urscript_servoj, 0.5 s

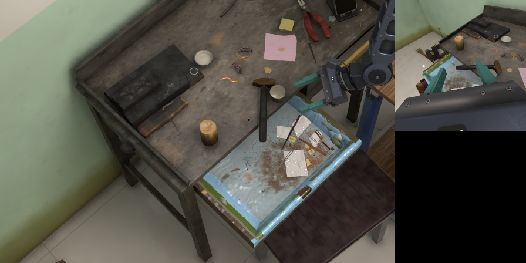R joints -57 23 25 138 40 -50 152, 341 519 186, 54 69 -49, 81 -59 6, 70. Camera -270 1259 1811, 40 -25 -88, -67 -73 -10
servoj([-0.9952, 0.4063, 0.4412, 2.4169, 0.7055, -0.8647, 2.6608])
rq_move(93)

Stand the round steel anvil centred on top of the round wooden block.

servoj([-0.9959, 0.4902, 0.3997, 2.3727, 1.0039, -0.9567, 2.7080])
